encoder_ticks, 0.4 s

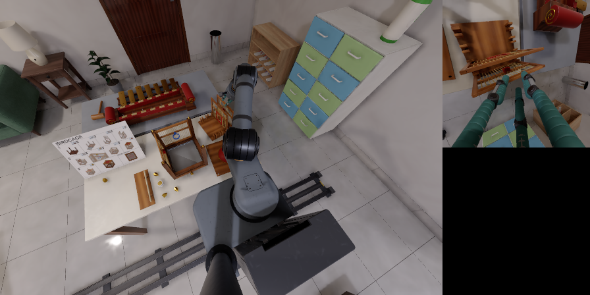R joints 8 22 76 62 35 31 -25, 760 -236 243, 47 8 -88, 66 63 41, 35. Torso joints 957. Base. Camera 0 142 1054, 45 -20 -87, -41 -91 0
2142,2300,2911,2748,2449,2402,1764,35,957,0,0,2048

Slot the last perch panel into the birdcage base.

2148,2293,2971,2707,2477,2385,1744,35,957,0,0,2048
